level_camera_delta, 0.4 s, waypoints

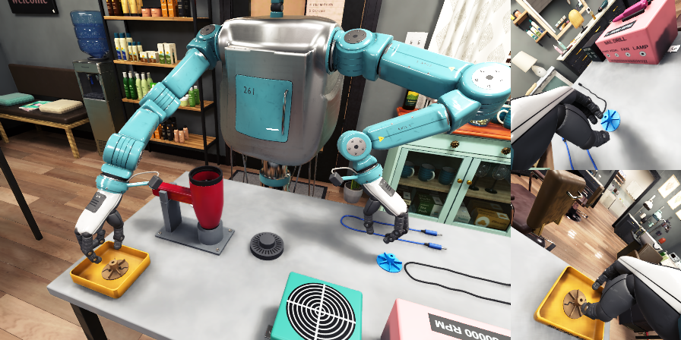R -320 453 443, 1 100 0, -51 0 -86, 18, tips 16 24 124, 15 70 125, 6 43 74. L 304 444 502, 0 100 0, -81 0 59, 24, tips 15 -27 125, 24 -66 125, 6 -66 126. Base. Camera 518, 1 48 88, 100 -1 0

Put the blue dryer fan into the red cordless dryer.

R500500500t500500500i499499500m500500500 L527505477500495500499t500500500i500500500m500500499 B500500500
